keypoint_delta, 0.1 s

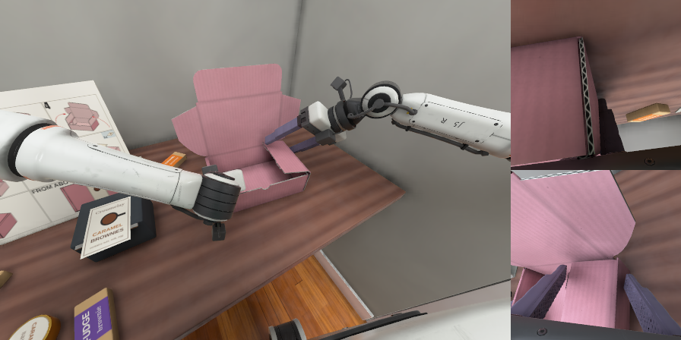R 77 299 432, -65 67 36, 76 59 27, 90. L -130 366 353, -28 62 74, -94 -1 -35, 9. Base. Head -13 43. Camera 387, 0 68 73, 100 0 0

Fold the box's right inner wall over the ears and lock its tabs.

R507509505529521511468475489 L501515497506489511489489505 B500500500
